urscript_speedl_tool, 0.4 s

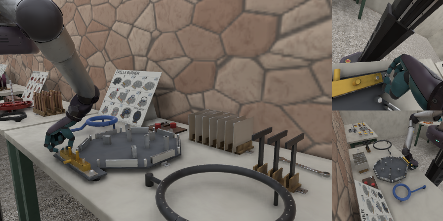R -386 346 897, 0 100 0, -100 0 -6, 3, tips 18 33 106, 18 58 109, 7 44 63, -10 41 57, -21 41 52. Base. Camera 1189, 0 22 98, 100 2 0

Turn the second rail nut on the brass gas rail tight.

speedl(in_tool([0.000, 0.001, 0.000, 0.00, 0.00, 0.04]), a=5)
rq_move(255)
set_thumb([0.000, 0.000, 0.000])
set_index([0.000, 0.000, 0.000])
set_middle([0.000, 0.003, 0.000])
set_ring([0.001, 0.003, -0.004])
set_little([-0.002, 0.004, -0.003])
set_base([0.000, 0.000, 0.000])
